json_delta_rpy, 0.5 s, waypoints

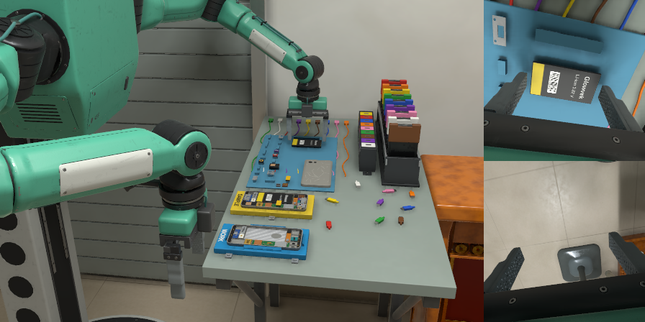R 395 -359 149, 0 0 -100, 0 100 0, 110. L 520 503 35, 0 0 -100, 100 2 0, 93. Base. Camera 626 -1063 666, -18 89 -41, 98 18 -3

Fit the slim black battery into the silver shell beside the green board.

{"right": {"position": {"x": -0.1, "y": 0.0, "z": 0.1}, "rotation": {"roll": 0.1, "pitch": 0.0, "yaw": 0.0}}, "left": {"position": {"x": 0.0, "y": -3.0, "z": -9.8}, "rotation": {"roll": 0.0, "pitch": 0.1, "yaw": -0.5}}}
